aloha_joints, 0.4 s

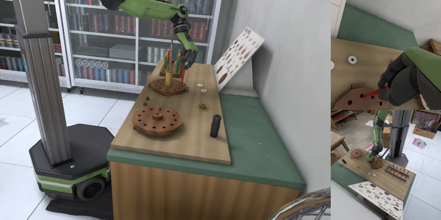R joints 7 33 73 -84 76, 390 -505 870, -19 8 -98, 8 -99 -9, 0, tips 15 40 124, 24 56 125, 6 54 125, -11 43 55. Torso joints 872. Base. Camera -275 -1229 1169, 55 69 -48, 80 -59 7
[0.118, 0.581, 1.268, -1.470, 1.327, 0.00, 0.015, 0.040, 0.124, 0.024, 0.056, 0.125, 0.006, 0.054, 0.125, -0.011, 0.043, 0.055, 0.872, 0.000, 0.000, 0.000]

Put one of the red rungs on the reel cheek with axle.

[0.127, 0.575, 1.223, -1.429, 1.324, 0.00, 0.015, 0.047, 0.121, 0.023, 0.052, 0.124, 0.006, 0.049, 0.123, -0.011, 0.043, 0.055, 0.872, 0.000, 0.000, 0.000]
